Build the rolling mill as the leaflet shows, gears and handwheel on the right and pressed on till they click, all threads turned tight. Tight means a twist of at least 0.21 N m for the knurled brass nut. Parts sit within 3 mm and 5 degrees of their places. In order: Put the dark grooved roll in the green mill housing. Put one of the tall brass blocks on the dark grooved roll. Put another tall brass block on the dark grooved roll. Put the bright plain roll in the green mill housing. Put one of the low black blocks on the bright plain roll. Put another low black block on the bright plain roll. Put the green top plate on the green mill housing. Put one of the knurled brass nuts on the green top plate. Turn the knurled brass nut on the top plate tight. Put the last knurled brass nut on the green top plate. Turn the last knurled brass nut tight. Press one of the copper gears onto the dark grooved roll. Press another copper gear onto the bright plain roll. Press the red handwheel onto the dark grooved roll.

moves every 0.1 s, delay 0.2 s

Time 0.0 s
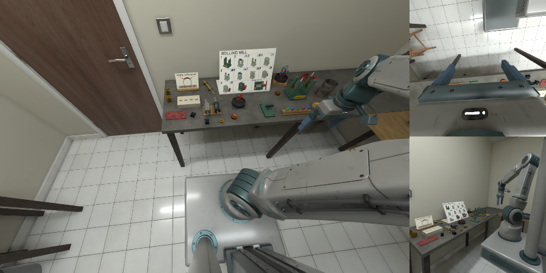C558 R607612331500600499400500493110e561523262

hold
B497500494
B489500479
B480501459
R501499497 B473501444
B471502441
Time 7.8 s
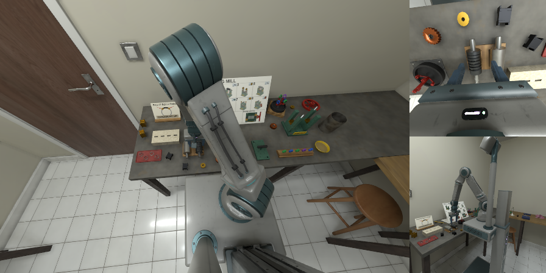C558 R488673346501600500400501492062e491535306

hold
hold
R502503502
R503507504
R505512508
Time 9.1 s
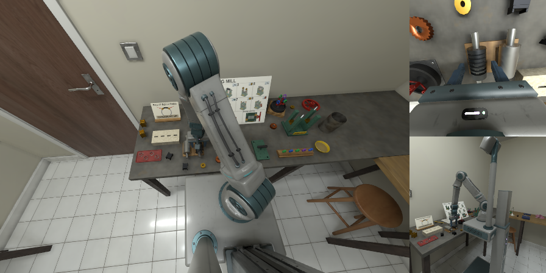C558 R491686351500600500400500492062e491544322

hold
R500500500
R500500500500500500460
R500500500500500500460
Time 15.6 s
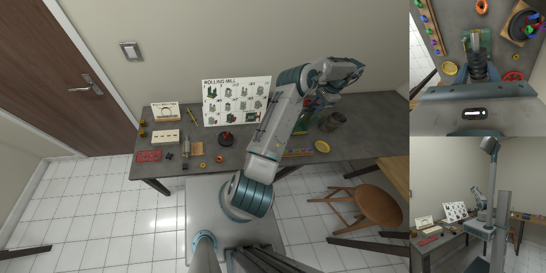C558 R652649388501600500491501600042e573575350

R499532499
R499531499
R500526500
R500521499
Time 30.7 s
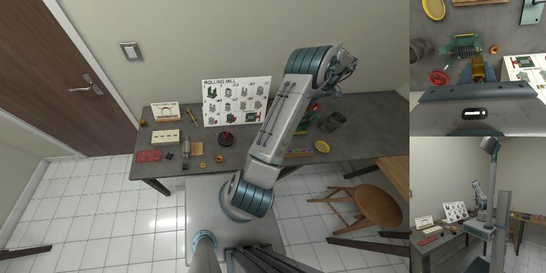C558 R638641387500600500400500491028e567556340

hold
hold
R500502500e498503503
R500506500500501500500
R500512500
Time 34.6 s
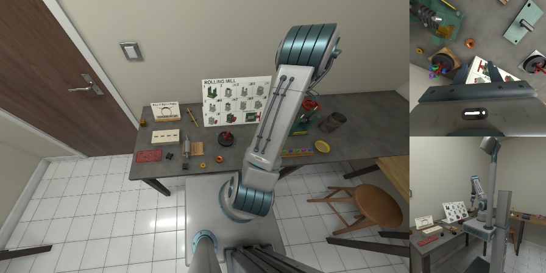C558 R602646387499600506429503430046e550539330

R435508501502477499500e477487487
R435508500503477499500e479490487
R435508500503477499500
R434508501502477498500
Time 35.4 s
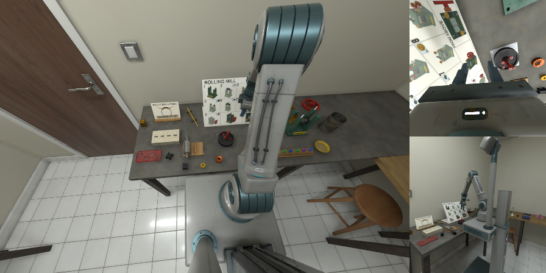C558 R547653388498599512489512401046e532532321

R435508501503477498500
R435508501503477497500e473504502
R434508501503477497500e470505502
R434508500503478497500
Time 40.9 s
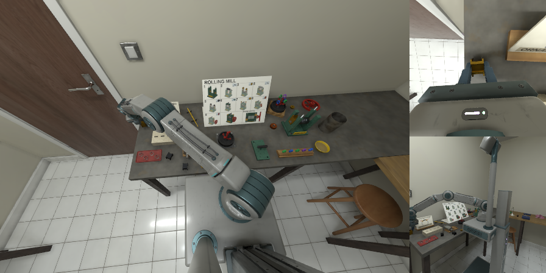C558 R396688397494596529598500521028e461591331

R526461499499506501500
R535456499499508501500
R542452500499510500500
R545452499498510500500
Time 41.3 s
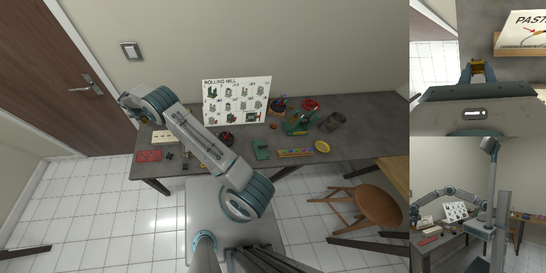C558 R404676397495596528599501514028e465580330

R547454499498510500500e528454488
R549458499498511500500
R553466498499511499500
R557474499499511499500
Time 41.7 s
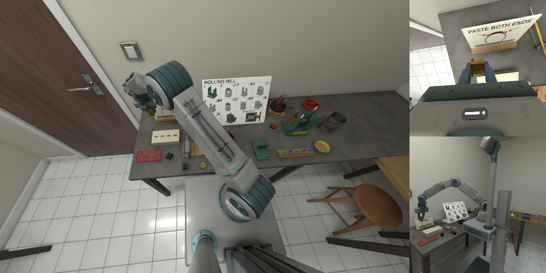C558 R423657396499596526600502500028e476559326

R562483499499511500500
R565490499498511500500
R567494499498511500500
R566494499499511500500e526481490
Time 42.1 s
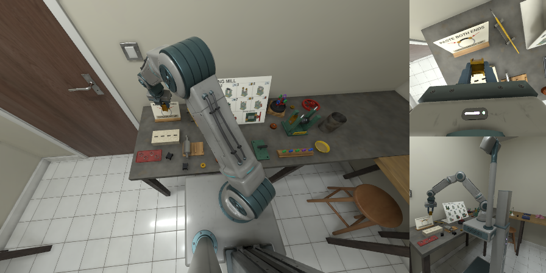C558 R450647396503597524598501482028e493542321

R566494499499511499500
R566494498499510499500
R567495499500510499500
R566494499500511500500
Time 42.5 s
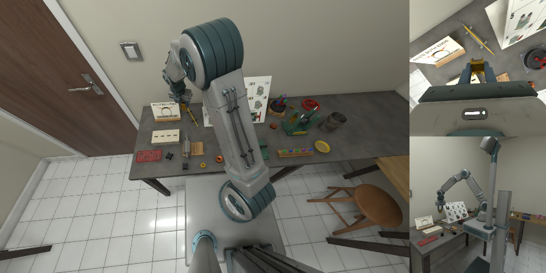C558 R475645395507597522595501468028e501536318

R565494498500511499500
R566494499499511499500
R567495499499511499500
R567494499500511499500e519494495
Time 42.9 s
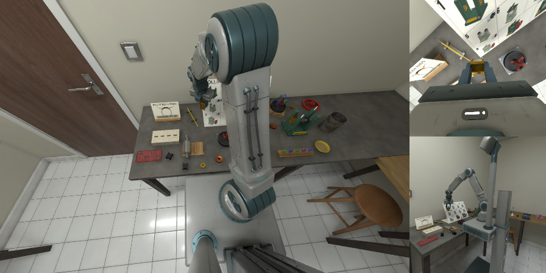C558 R502643394511597521589500454028e512531315

R566494498501510499500e517495496
R565494498501510499500
R566494499500511499500
R567494499500511499500
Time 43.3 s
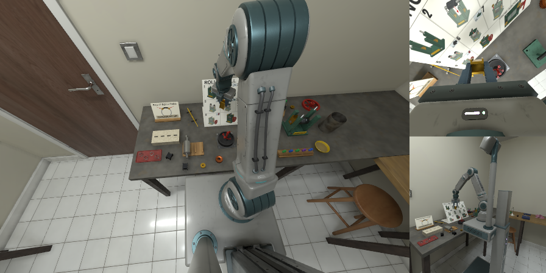C558 R533641393515597519580500439028e523528313

R566494499500511499500
R566494498501511499500
R566494499501511499500
R566494498501511499500
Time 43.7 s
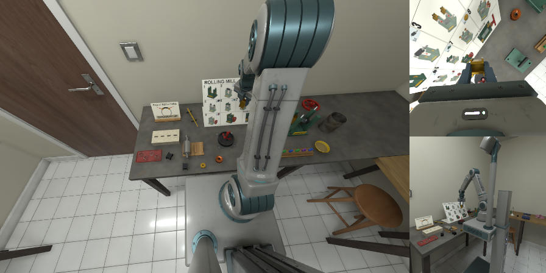C558 R561639392519597516569499427028e532528314

R566494498501511499500e517506510
R566494498501510499500
R565493499501510498500
R564494499501510498500
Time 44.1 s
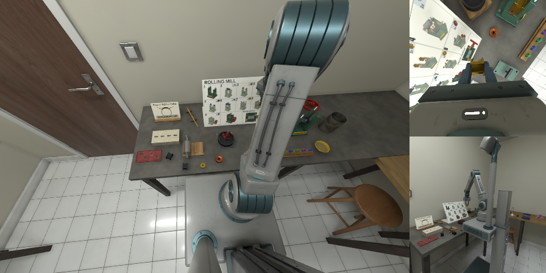C558 R589636391522597515557500418028e540530318

R557495498501509499500
R548495498502508499500
R534496499501506499500
R521497500
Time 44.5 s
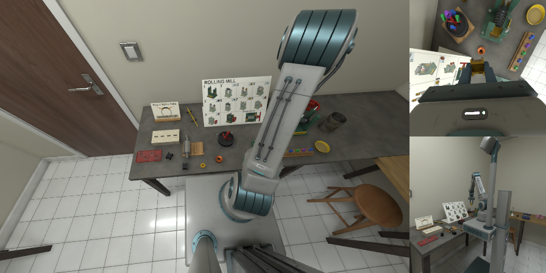C558 R610635391525596513546500411028e547533322

R509498500500501499500
hold
hold
hold
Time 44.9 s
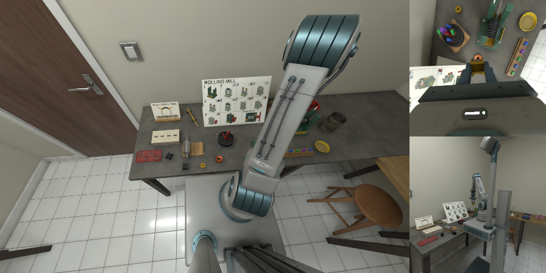C558 R618634390526596512543500410028e552535324

hold
R500499500 B499500504
B497500512
B495500522
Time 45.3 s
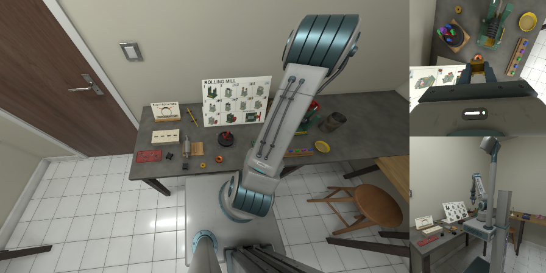C558 R618634390526596512543500410028e552535324

R499499500 B493500532
B491500540
B489500547
R499499500 B487499554
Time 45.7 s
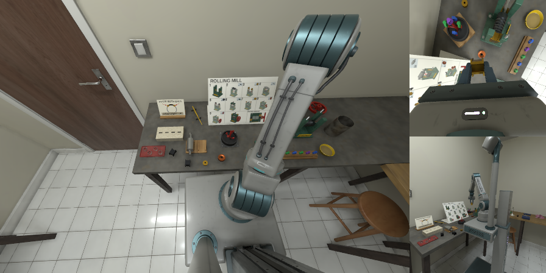C558 R618634391526596512543500410028e553535324

B486499561
B485499567
R499499500 B483499572
B482499577
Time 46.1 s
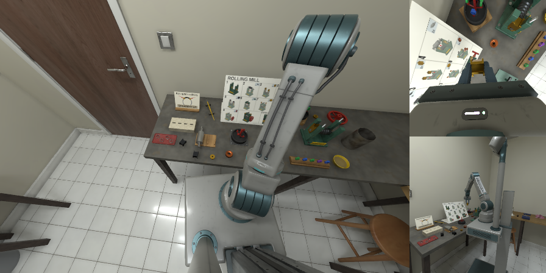C558 R618634391526596512543500410028e553536324

B481498581
B481498584
B480498586
B480498586
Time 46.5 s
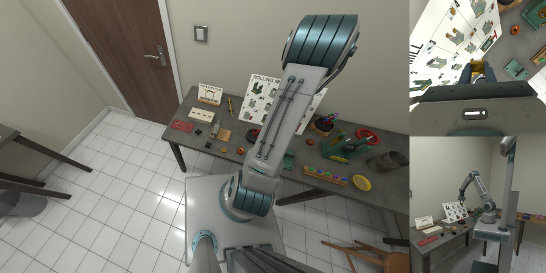C558 R618634391526596512543500410028e552535324

B480498586
B480498584
B480498582
B481498579
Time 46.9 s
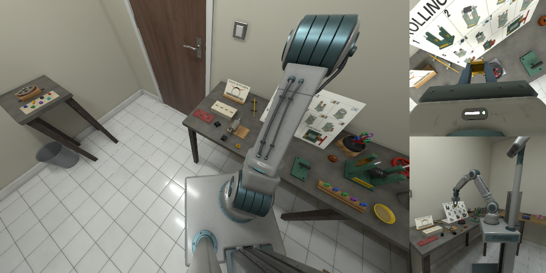C558 R618634391526596512543500410028e554536325

B482498575
B484498570
B485499565
B486499559
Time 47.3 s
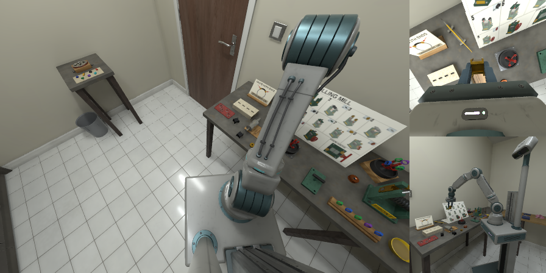C558 R618634391526596512543500410028e552535324

B487499553
R501499499 B489499546
B492499538
B494499529
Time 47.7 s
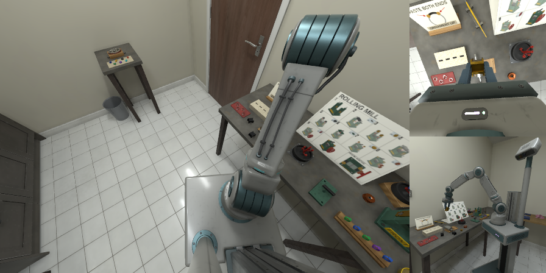C558 R618634391527596512543500410028e552535324

B495499521
B497499513
R501499499 B497499503
B491499489
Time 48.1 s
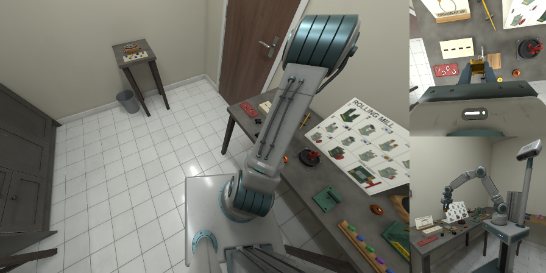C558 R618634391526596512543500410028e552535324

B479500474
R501498497501501500500 B465501455
R503498496 B453502439
B444503429
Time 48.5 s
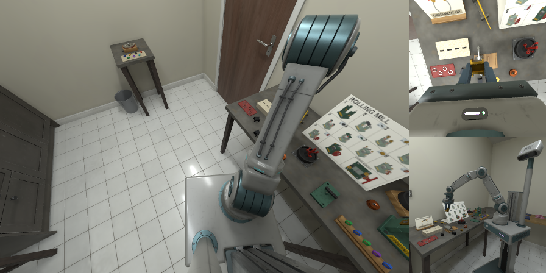C558 R618634390527596512543499410028e551536325

B438505422
B435505417
R500499499 B434506418
B437505424
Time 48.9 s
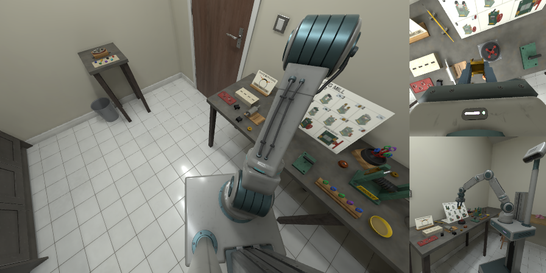C558 R619634390527596512542500409028e552535324

B442505431
B451504442
B461503454
B473502470
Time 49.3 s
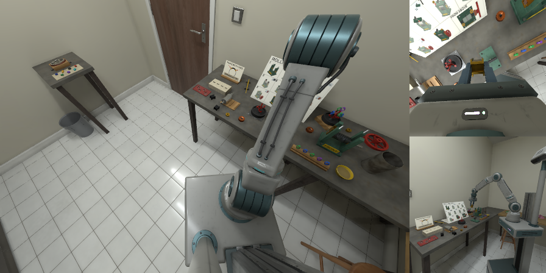C558 R619634390526596513542500409028e550535327

R498500502 B487502487
R497500502 B500502493
R497500503 B511502486
R500500501 B521501468
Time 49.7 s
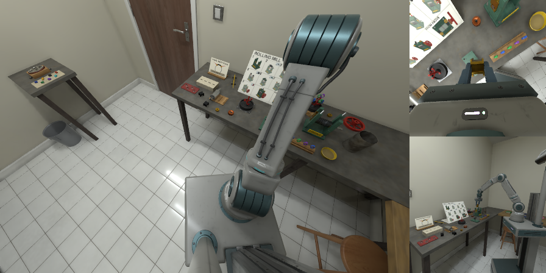C558 R618634391526596513542501409028e552535324

B530500448
R503500500 B537499433
B542498425
B546498420
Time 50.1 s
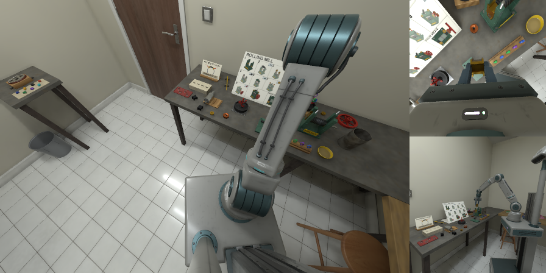C558 R619634390527596513542500409028e550535323

R501499499 B547497418
B546497419
B543497424
B538498434
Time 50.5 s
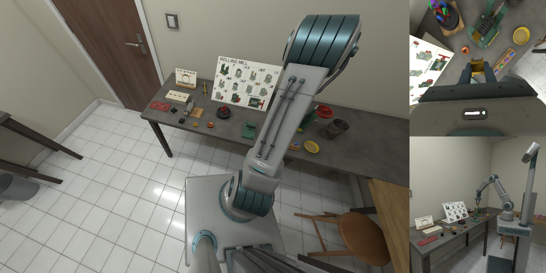C558 R619634390527596512542500409028e550535322

R499499500 B531498447
B522499461
R499498499 B512499477
R498498500
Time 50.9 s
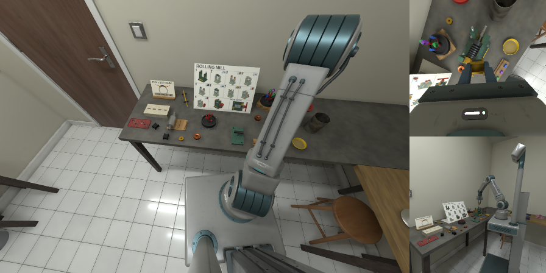C558 R619634390526596512542500409028e551535322

hold
hold
R500500500
hold
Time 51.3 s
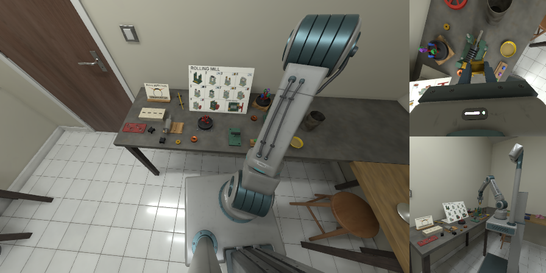C558 R618634391527596513542500409028e552535324

hold
hold
hold
R501499500500504501500 B500500500
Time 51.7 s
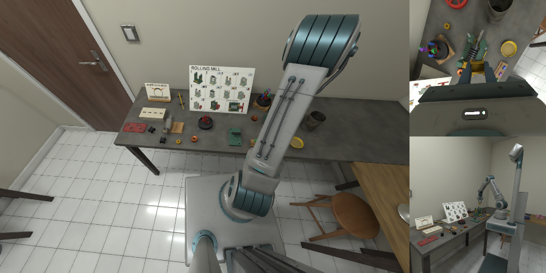C558 R618634391527596513542500409028e552535324

R503500501501510502500
R505501503501519504500
R507501503501528506500
R510501505501536507500
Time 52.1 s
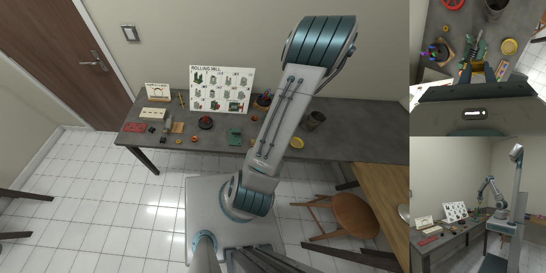C558 R620634391525596510528502404028e552537326

R512501505500541507500
R512502505499544507500
R512502506499545505500
R512501505498545503500e509530527
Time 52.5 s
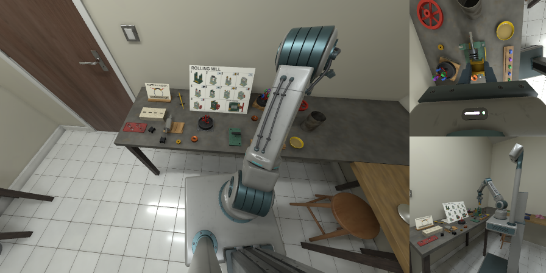C558 R624635393519598499480503402028e554543333

R512501505497545502500e511533525
R511501506496545500500e515535523
R512501505495545499500e519537520
R512502505495543498500
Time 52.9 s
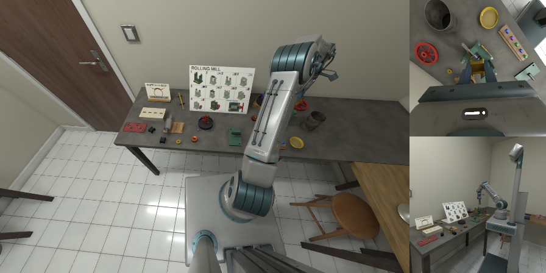C558 R629635395508598484419497441028e560559346

R511505504494540497500
R509508504494533497500
R507510503496525497500
R504509502498515498500
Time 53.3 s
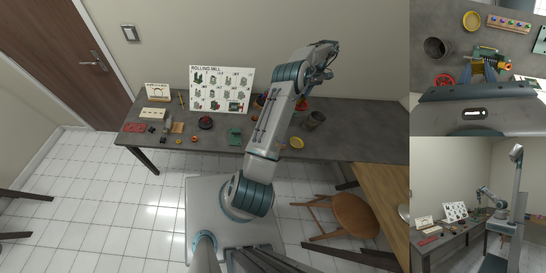C558 R633638398500596473400498494028e569575352

R502507500499507499500
R500504500
hold
R499499500500500500500
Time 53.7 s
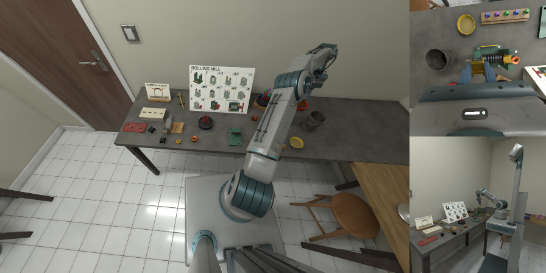C558 R635641398498596471400500509028e573580353

R500499500
hold
hold
hold
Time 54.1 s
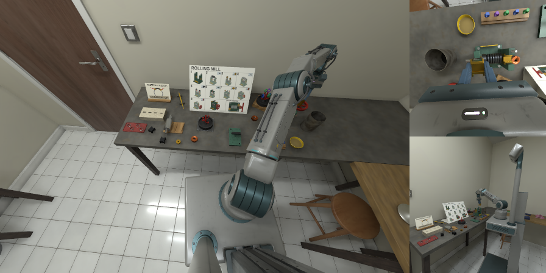C558 R635641398498596471400500509028e573580353

hold
hold
R499499499
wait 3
R501501500499500500500
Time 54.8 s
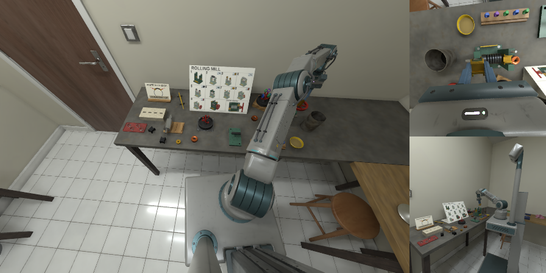C558 R634641398498596471400500509028e573580353

R501505500
R501511500499500500500
R501516500498500500500
R500519500
R500519500
